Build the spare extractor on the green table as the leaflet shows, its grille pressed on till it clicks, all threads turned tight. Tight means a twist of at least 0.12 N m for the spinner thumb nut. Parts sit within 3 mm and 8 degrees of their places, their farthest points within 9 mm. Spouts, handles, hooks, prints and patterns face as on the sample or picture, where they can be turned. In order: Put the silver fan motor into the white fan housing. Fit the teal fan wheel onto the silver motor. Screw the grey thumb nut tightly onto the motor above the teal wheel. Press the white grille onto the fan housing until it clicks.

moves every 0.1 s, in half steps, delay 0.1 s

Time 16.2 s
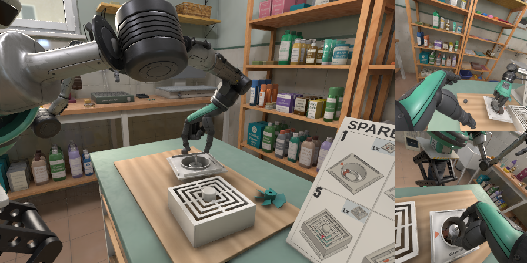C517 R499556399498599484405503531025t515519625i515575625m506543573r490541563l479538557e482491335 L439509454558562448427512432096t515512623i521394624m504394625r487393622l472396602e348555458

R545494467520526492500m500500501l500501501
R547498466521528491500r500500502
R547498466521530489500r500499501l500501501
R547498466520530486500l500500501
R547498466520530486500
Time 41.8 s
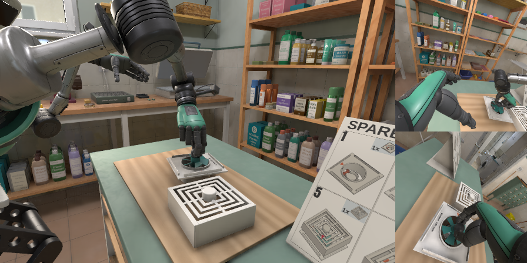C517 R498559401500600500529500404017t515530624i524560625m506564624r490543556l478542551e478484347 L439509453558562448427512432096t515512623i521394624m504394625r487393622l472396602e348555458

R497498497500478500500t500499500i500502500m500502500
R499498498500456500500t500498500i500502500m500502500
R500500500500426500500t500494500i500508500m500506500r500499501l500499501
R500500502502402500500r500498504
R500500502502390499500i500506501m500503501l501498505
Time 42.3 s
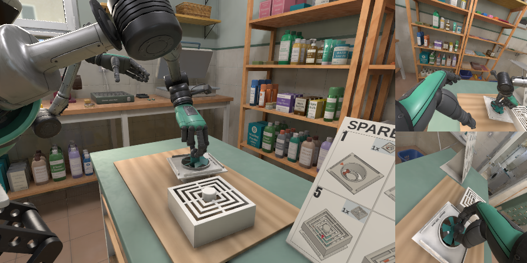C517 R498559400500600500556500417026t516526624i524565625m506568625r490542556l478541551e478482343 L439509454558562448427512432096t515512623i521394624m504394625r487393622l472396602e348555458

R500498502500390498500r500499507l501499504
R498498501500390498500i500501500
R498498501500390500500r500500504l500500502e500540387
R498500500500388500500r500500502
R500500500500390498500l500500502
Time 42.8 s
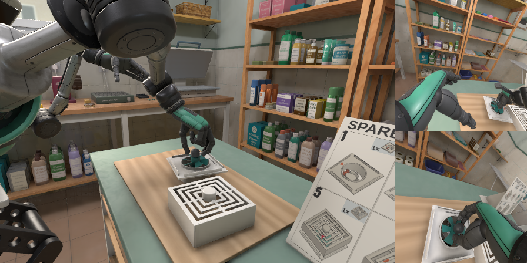C517 R498559401499600500600501499034t515522624i524571625m506571626r490540564l479540556e478484320 L439509453558562448427512433096t515512623i521394624m504394625r487393622l472396602e348555458

R498498500502392499500r500500501
R498500500502394500500l500500502
R500500500500398500500
R500500500500404500500
R500500498502408500500l501500501
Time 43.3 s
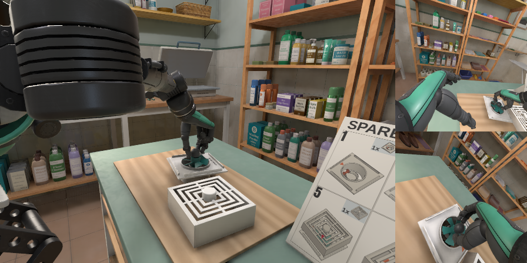C517 R497559401500600499559501581034t515522624i524571625m506571626r490540566l478539559e474500297 L439509453558562448427512433096t515512623i521394624m504394625r487393622l472396602e348555458

R500500498502410500500
R501500496500410500500t500503500i500498500m500497500
R500498498500408500500t500505500i500496500m500494500
R500498498500406500500i500496500e523472557
R500498500500400500500t499504500i500496500m500494500
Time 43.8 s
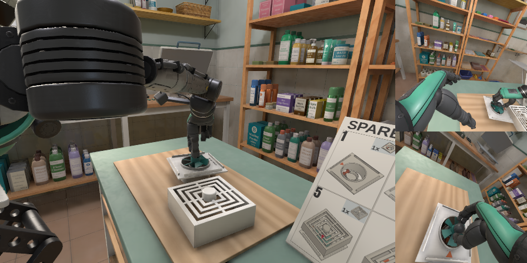C517 R497559401500600499483501598029t516525624i524569625m506568626r490540566l479539560e475499300 L439509453558562448427512432096t515512623i521394624m504394625r487393622l472396602e348555458

R500500500500392500500t499504500i500496500m500494500
R500500500501404502500t499501500i500496500m500494500
R500500500501424502500t499499500i500495500m500500499
R499500498500454500500i500495500
Ri500495500
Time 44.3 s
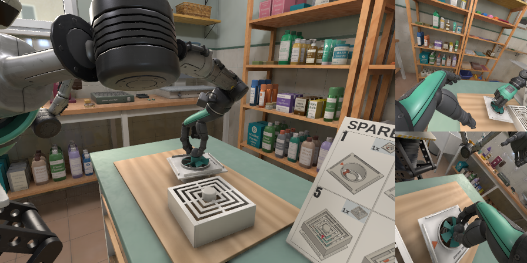C517 R497559401499600501416499555021t516526625i524562625m506562626r490540566l479539560e481494319 L439509454558562448427512432096t515512623i521394624m504394625r487393622l472396602e348555458

R500500498498500500500i500495500
R500500500498510500500
R500502500500522500500t500508498i499498499m500498499l500500499
R500504500500534500500t501514497i499497498m500496499r500500497l500500497
R502504500500560500500t501514497i499496498m500495499
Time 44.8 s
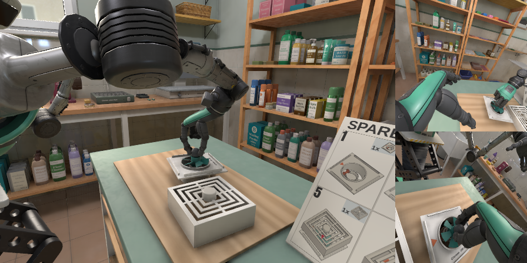C517 R497559401500600500416500554019t515526625i524558626m506563625r490540566l479539559e481493319 L439509453558562448427512432096t515512623i521394624m504394625r487393622l472396602e348555458

R502504500500588500500t502513497i499494498m499494498r500500497l501500497
R500504500500602500500t502514496i498493497m499493497r500500497
R500504502500602500500t502516495i498492497m499492497r500500497l501501498
R501504502500598500500t502518495i498491497m500492497r500500497l500500498e477534439
R501502502500594500500t502519494i498490497m500491497r500500497l500500498
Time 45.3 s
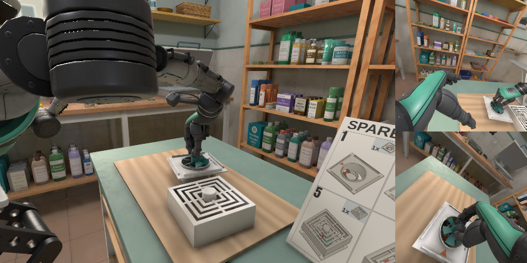C517 R497560401500600499472501596016t515529624i524558625m506562625r490540561l479540555e476497302 L439509453558562448427512433096t515512623i521394624m504394625r487393622l472396602e348555458

R501502502500590500500l500500498
R501502502500590498500r500501498l500501498
R504502501500590498500
R504502499500594500500
R502502499500600500500r499501499l500501499e516448547
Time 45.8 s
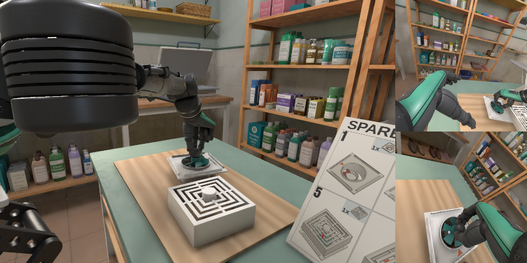C517 R497560401500600500549500587015t515530624i523558625m506562625r490541558l479541552e474501296 L439509453558562448427512432096t515512623i521394624m504394625r487393622l472396602e348555458

R502502499500606500500
R502504499500610500500
R502502499498612501500t503518494m500491496r500501499
R500502498498612501500
R500504498498612501500
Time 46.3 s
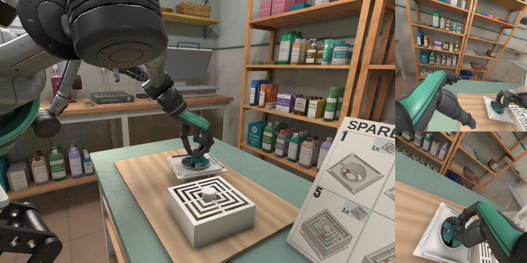C517 R498560401500600501599500514015t515530624i523558625m506562625r490542557l478542551e477485315 L439509453558562448427512432096t515512623i521394624m504394625r487393622l472396602e348555458

R499504496500612502500
R499502496500614502500
R497502495500614502500e500512578
R497504497500604502500
R498504500499580504500
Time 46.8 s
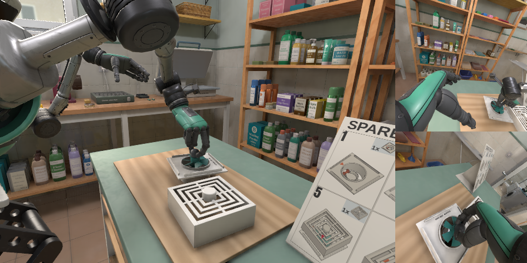C517 R498560400501600501566500425016t515530624i523558625m507562624r490542556l478542551e477480341 L439509453558562448427512432096t515512623i521394624m504394625r487393622l472396602e348555458

R498504500499554504500
R498504500501528502500
hold
hold
R500502500t502516496i499492497m499492497
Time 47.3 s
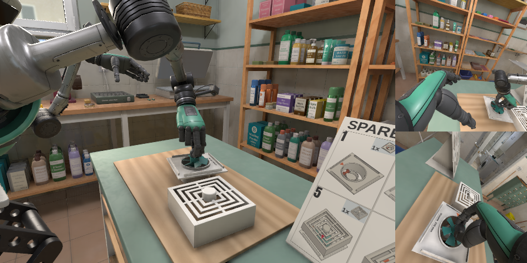C517 R498560400501600500529500404015t515530624i523558625m507562624r490542556l478542551e477482347 L439509453558562448427512432096t515512623i521394624m504394625r487393622l472396602e348555458

R500500500t501507499i499497499m500497499
Rt500499500i500501500m500501500
R500498500500496502500
R500498500500478502500t500499500i500502500m500502500
R500500502502454500500t500499500i500502500m500502500
R500500502502424500500t500496500i500505500m500504500r500500501
R500498500502402500500t500493499i500512499m500507500r500498503l500500503e505492437
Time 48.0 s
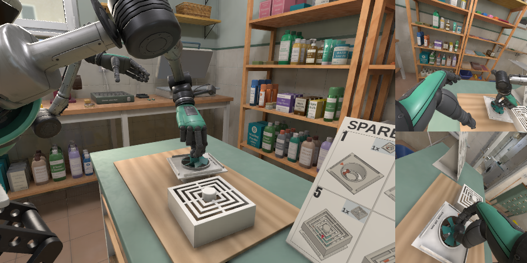C517 R498560400500600500543500410021t516527624i524561625m507565625r490542556l478542551e477481345 L440509454558562448427511432096t515512623i521394624m504394625r487393622l472396602e348555458

R500498500500392498500t499494500i500510500m500505501r500498506l500499503
R500498502500390498500t500498500i500506500r500499504l501498506
R498500501500388498500t500501500i500501500r500500503
R498500501500388500500t500502500r500500502l500500503
R498500501500390500500r500500502l500500502
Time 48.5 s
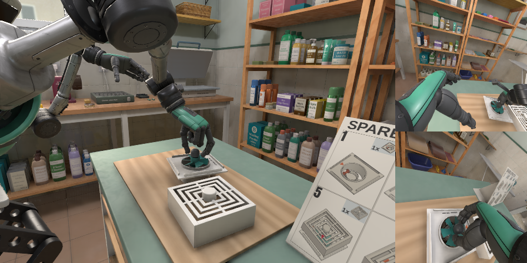C517 R498560401500600500598500480035t515521624i524572625m507571626r490540562l479540557e478481326 L439509453558562448427512433096t515512623i521394624m504394625r487393622l472396602e348555458

R498498501502390500500r500500502
R498498500502392500500r500500502
R498500500502394499500r500500502l500499501
R500500500502398499500
R500500500500404500500
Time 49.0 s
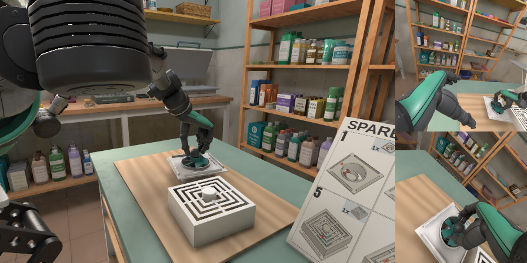C517 R497559401500600500572501569034t515522624i524571625m507571626r490540565l479539559e475496300 L439509453558562448427512433096t515512623i521394624m504394625r487393622l472396602e348555458

R502500499500408500500
R502500499500410500500e505504505
R500500498502410500500t500502500i500498500m500496499
R501500496500408502500t500504500i500496500m500494499
R500498498500406500500t500504500m500495500e522478553
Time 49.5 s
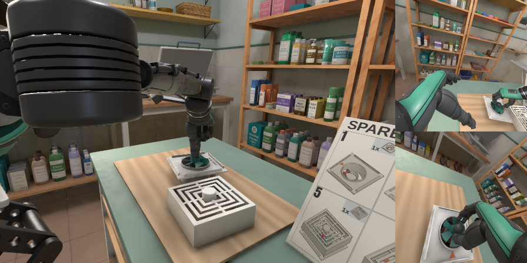C517 R497560401500600499499501600033t515523624i524571625m507570625r490540566l478539560e475500298 L439509453558562448427512432096t515512623i521394624m504394625r487393622l472396602e348555458

R500498500500398500500t500504500i500496500m500496500
R498500500502392500500t500504500i500496500m500496500
R500498500502404500500t499504500i500496500m500495500
R498498500500426500500t499498500i500496500m500501500
R498498500500454500500t499498500i500496501m500501500
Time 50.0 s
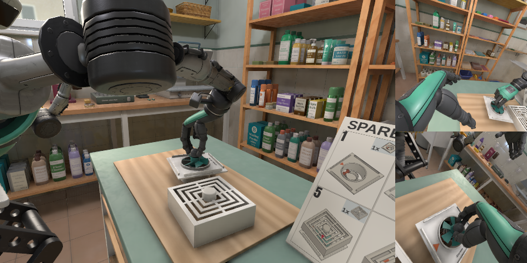C517 R497559401500600500423500564021t516528625i524564625m507563626r490540566l478539560e480495316 L440509453558562448427512432096t515512623i521394624m504394625r487393622l472396602e348555458

Ri500496501
R500500498500500500500i500495500
R500500498500512500500i500493500
R500502500500522500500t500504499i499497499m500499499
R500504500498534500500t500510498i499496498m500496499r500500499l501500499
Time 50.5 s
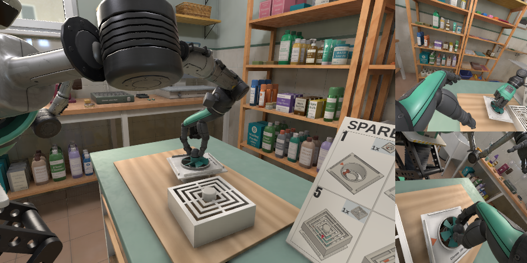C517 R497559401500600501413499550022t515525625i524559626m507564625r490540566l478539560e481494320 L439509453558562448427512432096t515512623i521394624m504394625r487393622l472396602e348555458

R502506500498558500500t501512497i499495497m500495498r500500497l501500497
R502504500500588500500
R502502500500602500500t502512497i498493498m499496498r500500497l501500497
R500502500500602500500t502514497i498492498m499495498r500500497l501501497
R500502502500598500500t503516496i498491497m499493498
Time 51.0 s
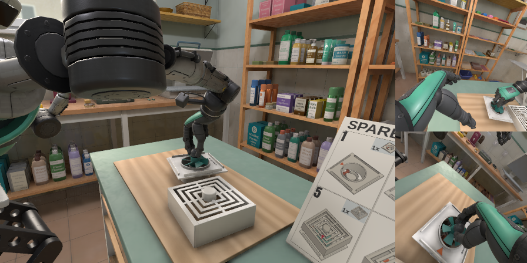C517 R497560401500600499455501589018t515528624i524559626m506562625r490540563l479539557e478497306 L439509453558562448427512433096t515512623i521394624m504394625r487393622l472396602e348555458

R500502502502594500500t503517495i498489496m500492497r500500497l500500498
R500502502502590500500t503519494l500500498
R500502502500590500500m500492497r500501497l500500498
R501502502500590500500l500501498e503488507
R502502500498594500500t504519494
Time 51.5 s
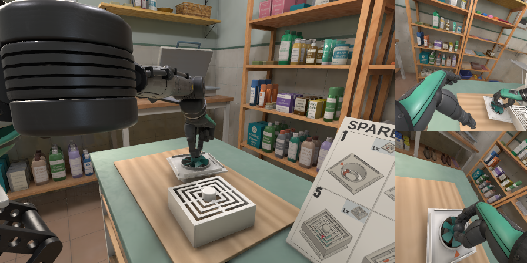C517 R497560401499600500535500594016t514528624i525558626m506562625r490540558l479540553e474502296 L439509453558562448427512433096t515512623i521394624m504394625r487393622l472396602e348555458

R502502500498600500500i497489496r499501499l500501499e517444551
R502502499498606500500
R502504499498610500500
R502504499498612500500r500502499l500501499
R500502498498612501500
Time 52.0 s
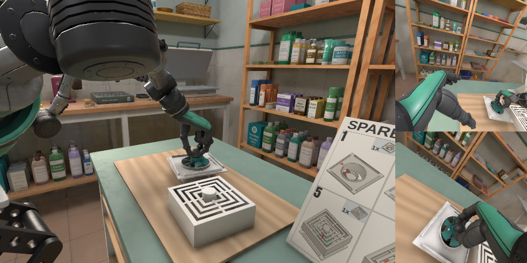C517 R498560401499600501594500533017t515529624i524558626m506562625r490542557l478541551e477488309 L439509453558562448427512432096t515512623i521394624m504394625r487393622l472396602e349555458

R500502498498614501500
R500504498498614501500e503486610
R499504498498614501500
R497504497497612503500
R497502497497604503500
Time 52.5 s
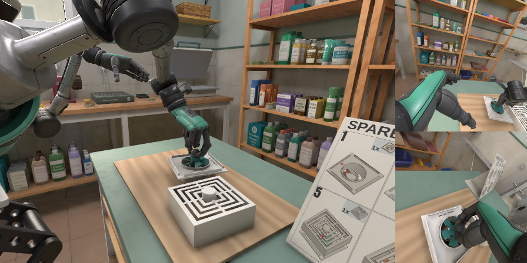C517 R498560401501600502580501439017t515528624i524558626m506562625r490543556l478542550e478480336 L439509453558562448427512432096t515512623i521394624m504394625r487393622l472396602e348555458

R496502499497582503500
R496502499498554501500
R496502499500526502500
R498502500500510502500
hold
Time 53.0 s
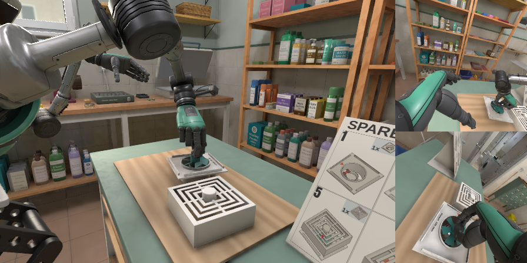C517 R498560400501600501530500405017t515528624i524558626m506562625r490543556l478542550e477482347 L439509453558562448427512432096t515512623i521394624m504394625r487393622l472396602e348555458

hold
Rt502512497i498493498m500495498
R498500500t500502500i500499500m500499500
R498498500t500499500i500501500m500501500
R498498501500496502500t500499500i500501500m500501500
R498498501500478502500t500499500i500502500m500502500
R498498501500454502500t500498500i500502500m500503500
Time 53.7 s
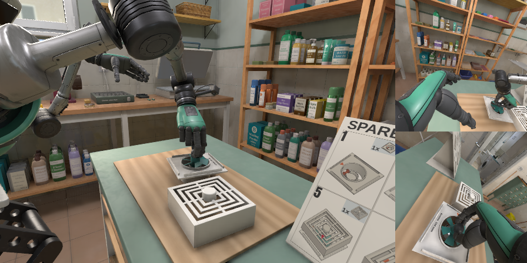C517 R498560400500600501531500405021t515526624i524561626m506563625r490543556l478542550e477482347 L440509453558562448427512432096t515512623i521394624m504394625r487393622l472396602e348555458

R498500500500424500500t500494500i500510499m500508500r500498502l500499502e503492460
R500500500500402498500t500495500i499511499r500497504l500499503
R500498502500392498500t500498500i499508499m500504500r500498507l501498506
R500498502500390500500t500501500i500502500l500499504
R498500501500388500500r500499503l500500502
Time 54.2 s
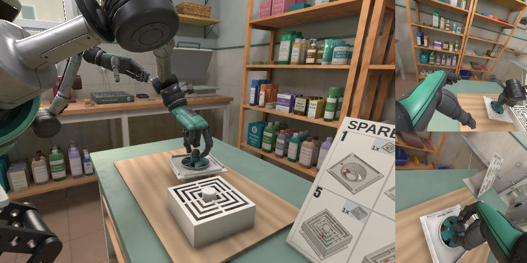C517 R498560401500600500588500452035t515521624i524572625m506571625r490540562l478540555e478480336 L439509453558562448427512433096t515512623i521394624m504394625r487393622l472396602e348555458

R498500501500388498500r500500502l500500502
R498498501500390498500r500500502e495552382
R498498500500390500500r500500502
R498500500500392500500r500500502l501500501
R498500500502394500500l501500501
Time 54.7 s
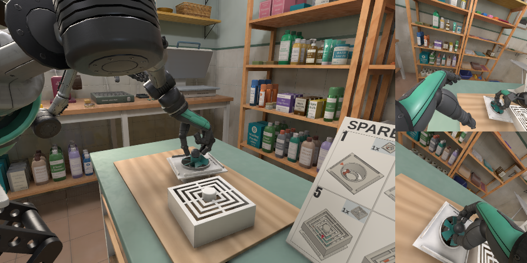C517 R497560401500600499588501547034t515522624i524571625m506571625r490540565l478540558e477489309 L439509453558562448427512433096t515512623i521394624m504394625r487393622l472396602e348555458

R500500500502400500500
R502500500502404500500l500499501
R502500499500408500500
R500500498500410500500
R500500498500410500500t500503500i500497500m500498500
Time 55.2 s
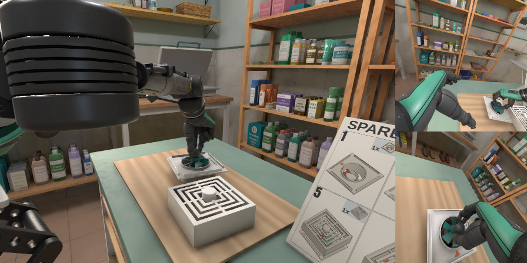C517 R497560401500600499522501597034t515522624i524571625m506571625r490540566l479539559e474501296 L439509453558562448427512432096t515512623i521394624m504394625r487393622l472396602e348555458

R501500496500408500500t500505500i500495500m500496500e518484537
R500498498502404500500t500505500i500495500m500496500
R499500498502398500500t500504500i500495500m500496500
R500498500502394500500t499504500i500495500m500496500
R500498500500404500500t499499500i499495500m500496500
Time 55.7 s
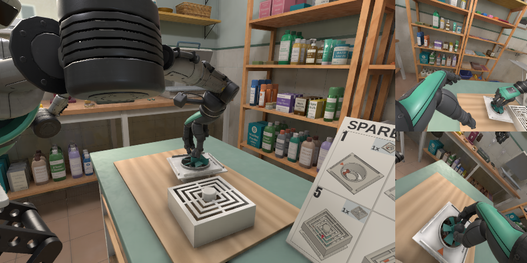C517 R497560401500600500442500582022t516528624i524564625m506566625r490540566l478539559e478496307 L439509453558562448427512432096t515512623i521394624m504394625r487393622l472396602e348555458

R500498502500424500500i499495500m500496500
R498500500500454500500i500495500m500501500
Ri500495500
R500500498500500500500i500495500
R500500498498510500500
